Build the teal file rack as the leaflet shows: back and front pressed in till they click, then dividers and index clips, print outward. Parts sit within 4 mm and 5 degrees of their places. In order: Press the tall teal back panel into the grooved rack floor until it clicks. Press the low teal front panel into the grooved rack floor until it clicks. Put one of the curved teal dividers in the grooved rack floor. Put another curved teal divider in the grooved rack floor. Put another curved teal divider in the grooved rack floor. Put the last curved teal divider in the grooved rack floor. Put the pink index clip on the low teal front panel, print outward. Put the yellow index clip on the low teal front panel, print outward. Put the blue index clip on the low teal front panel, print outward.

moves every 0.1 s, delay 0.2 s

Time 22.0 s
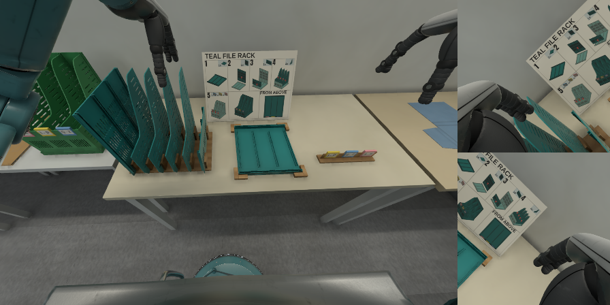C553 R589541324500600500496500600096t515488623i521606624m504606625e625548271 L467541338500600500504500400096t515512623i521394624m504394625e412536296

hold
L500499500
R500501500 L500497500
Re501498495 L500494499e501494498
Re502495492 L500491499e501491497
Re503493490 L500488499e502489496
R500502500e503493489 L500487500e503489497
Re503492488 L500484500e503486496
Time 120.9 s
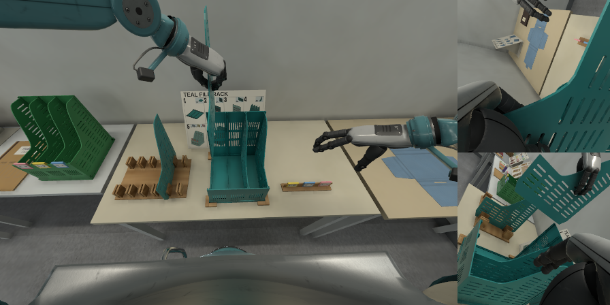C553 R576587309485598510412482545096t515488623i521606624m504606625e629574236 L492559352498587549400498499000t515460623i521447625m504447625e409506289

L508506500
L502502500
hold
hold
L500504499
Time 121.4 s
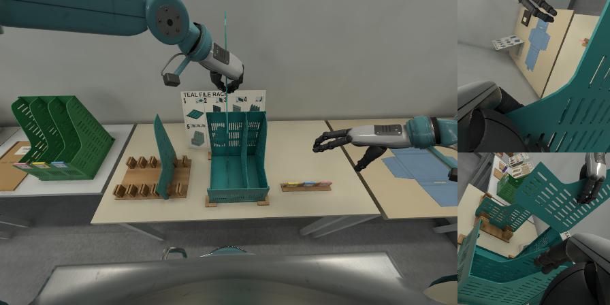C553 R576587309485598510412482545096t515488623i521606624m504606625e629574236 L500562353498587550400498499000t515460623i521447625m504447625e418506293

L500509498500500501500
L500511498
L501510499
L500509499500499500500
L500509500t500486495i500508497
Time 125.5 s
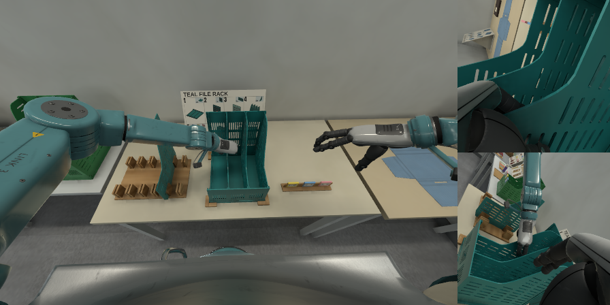C553 R576586309485598510412482545096t515488623i521606624m504606625e629574237 L500636352497586550400497499000t515460624i521447625m504447625e425553301

hold
Lt500493498i500504499m500503499
L500499500t501500500i500501500m500501500
Lt500501500i500499500m500499500
Lt500501500i500498500m500498500
Lt500501500i500497500m500497500
Lt500502500i500497500m500497500
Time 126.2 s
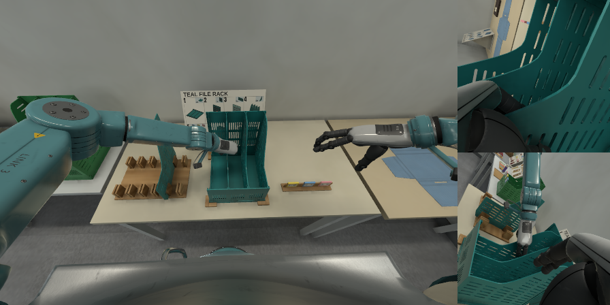C553 R576586309485598510412482545096t515488623i521606624m504606625e629574237 L500636352497586550400497499001t516462624i522446625m504447625e425553301

Lt500507500i500493500m500492500
Li500493500
Lm500494500
hold
L500496497
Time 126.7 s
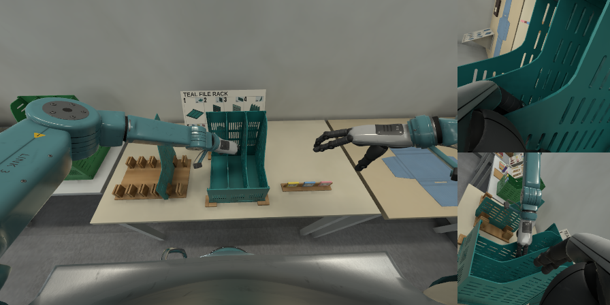C553 R576586309485598510412482545096t515488623i521606624m504606625e629574237 L500636352497586550400497499013t515467624i522440625m504439625e425553301

L500489492
L500478484
L501467475
L500459469i499500500
L500455466e478479494
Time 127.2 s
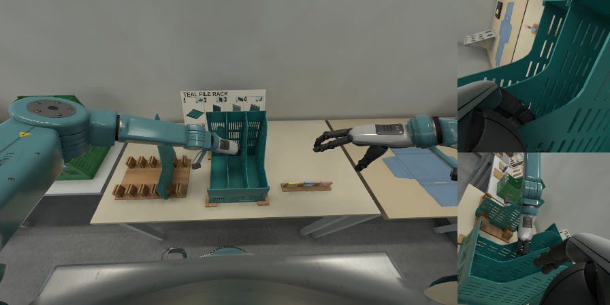C553 R576586309485598510412482545096t515488623i521606624m504606625e629574237 L500630348497586550400497499017t515469624i522437625m504437625e421552301

L490459468e476477492
L473469474500499499500e464478485
L456482483e457483478
L446492491
L442498495
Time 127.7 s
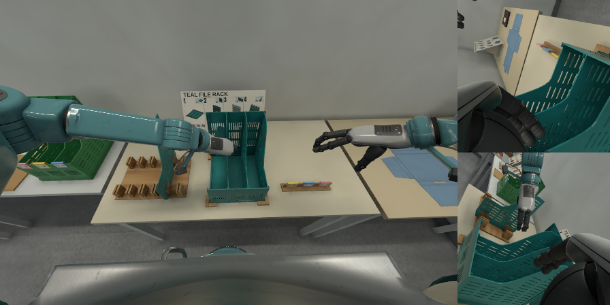C553 R576587309485598510412482545096t515488623i521606624m504606625e628574237 L495612334497586551400498499018t515470624i521437625m504437625e407543296

L441500497499499500500
L441500497499499499500
L441500497e469484463
L441500498e470491460
L441499498500499500500e472501457
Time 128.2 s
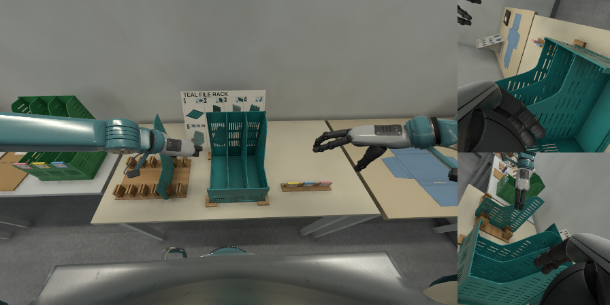C553 R576587309485598510412482545096t515488623i521606624m504606625e628574236 L463610330498586550400499498018t515470624i521437625m504437625e385535279

L445502501e477513460
L450506508e483521467
L463511513499500500500e493519485
L482513516e501509503
L496510514
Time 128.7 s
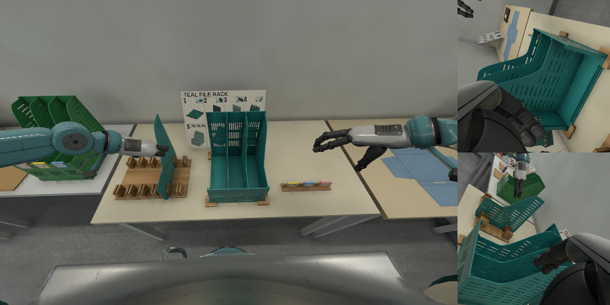C553 R576587309485598510412482545096t515488623i521606624m504606625e629574237 L435611331498586550400500497018t515470624i521437625m504437625e372538259

hold
hold
hold
L500500500
L500501501
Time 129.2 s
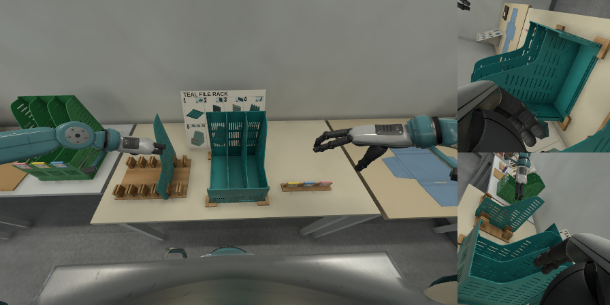C553 R576586309485598510412482545096t515488623i521606624m504606625e629574237 L432614335498587550400500497018t515470624i521437625m504437625e373540260

L500505504
L500511507
L500519514
L500526519
L499530522
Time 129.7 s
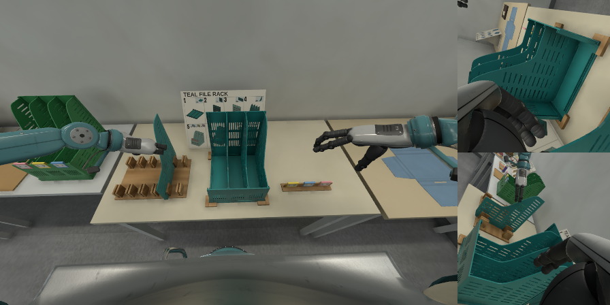C553 R576586309485598510412482545096t515488623i521606624m504606625e629574237 L432617337498587550400500497018t515470624i521437625m504437625e373541262

L499530522
L499527519
L499522515
L499516511
L500510507t500498500i500502500m500503500
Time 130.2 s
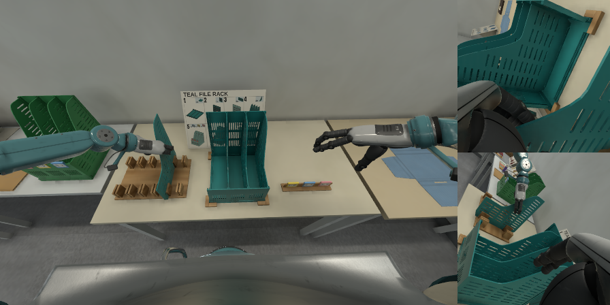C553 R576586309485598510412482545096t515488623i521606624m504606625e629574237 L432630347498587549400500497018t515470624i521437625m504437625e380552271

L500506503t500496500i500504500m500505500
L499503502i500504500
L500502501t500496500i500505500m500505500
Lt500496500i500505500m500505500
Li500505500m500505500
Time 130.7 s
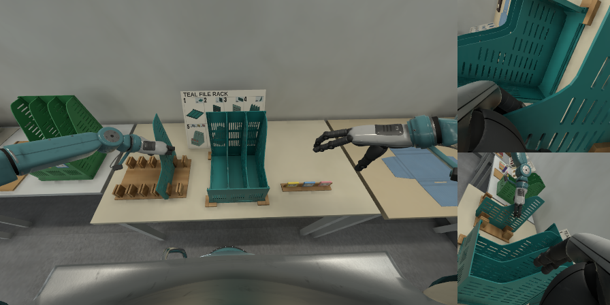C553 R576586309485598510412482545096t515488623i521606624m504606625e629574237 L432636351498587550400500497010t516466624i521441625m504441625e383557273

Lt499496500i500505500m500505500
Lt499496500i500505500m500505500
Lt500498500
Lt501495498i500503498m500502498
Lt501488495i500507496m500503497
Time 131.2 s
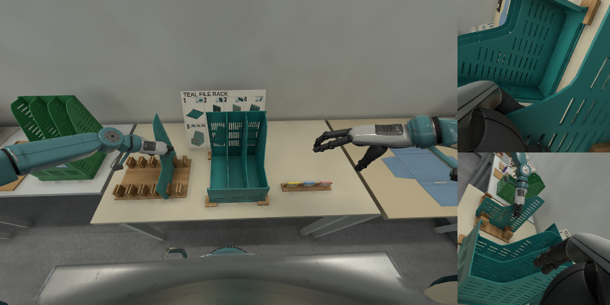C553 R576586309485598510412482545096t515488623i521606624m504606625e629574237 L432636351498587550400500497000t515463625i521447626m504447626e383557273

Lt502483493i499509495m500505496
hold
L500498500i499510496
L500491500
L500481500e496485499
L500467500e493476498
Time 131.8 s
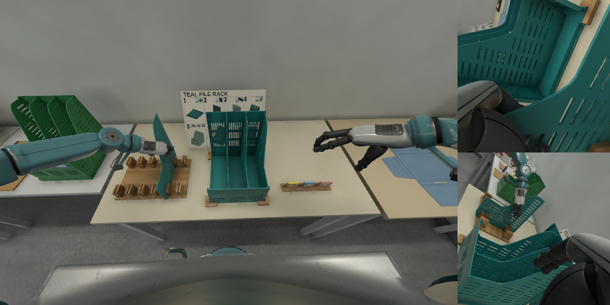C553 R576586309485598510412482545096t515488623i521606624m504606625e629574237 L432636351498587550400500497000t515461624i521448625m504447625e383557273

L500458500e491473495
L500463500e493479495
L500474500e496486497
L500487500e498493498
Le499498499
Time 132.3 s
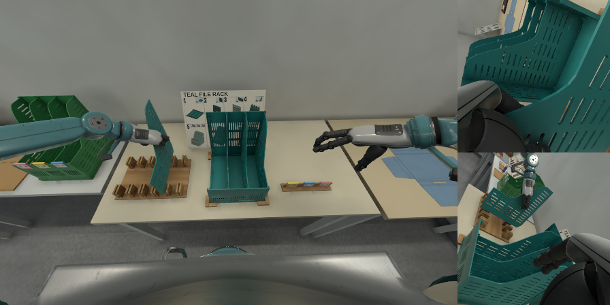C553 R576587309485598510412482545096t515488623i521606624m504606625e629574237 L432620351498587550400500496000t516461624i521448625m504448625e379547272

L500499500
hold
hold
L504494500
L509486500
L516475501
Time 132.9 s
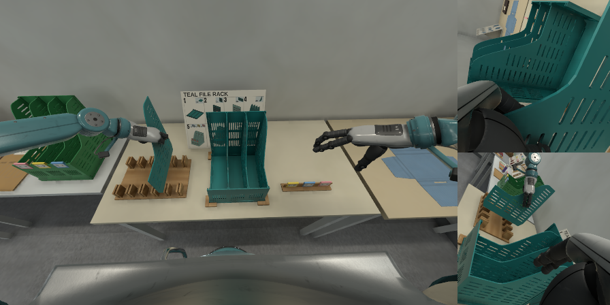C553 R576587309485598510412482545096t515488623i521606624m504606625e629574237 L432617351498587550400500497000t516461624i521448625m504448625e379545271

L521466501
L526459500e505473507
L528457500e507471508
L529456500e509471509
L528456500500501501500
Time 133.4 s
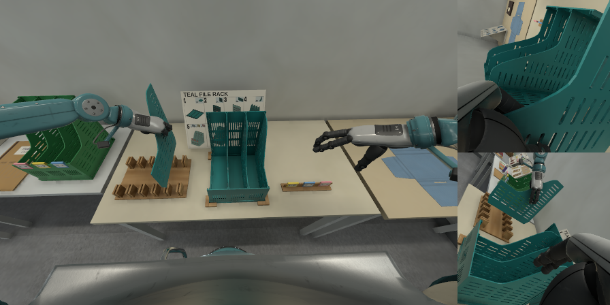C553 R576587309485598510412482545096t515488623i521606624m504606625e629574236 L440604351498587550400500497000t516461624i521448625m504448625e380537273

L528455501
L528456501
L529456500e515473508
L529456500
L530457501500500501500
